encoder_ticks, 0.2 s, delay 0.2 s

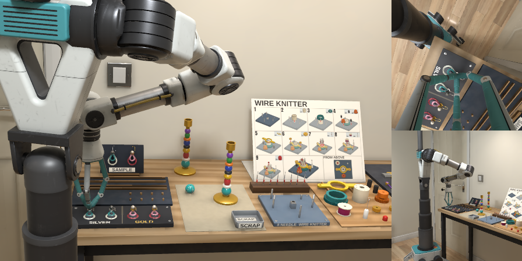R joints 69 25 -121 131 48 -75 106, 279 1 42, 0 0 -100, 98 20 0, 0, tips 0 -5 199, 5 3 200, -6 4 199. Torso joints 521. Base. Camera -911 -409 720, 94 9 -33, 12 -99 7
2831,2333,666,3534,2588,1193,3250,0,0,-5,199,5,3,200,-6,4,199,521,0,0,2048

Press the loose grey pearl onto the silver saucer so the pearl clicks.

2848,2335,671,3554,2608,1184,3258,0,0,4,197,-7,-4,195,6,-3,195,521,0,0,2048
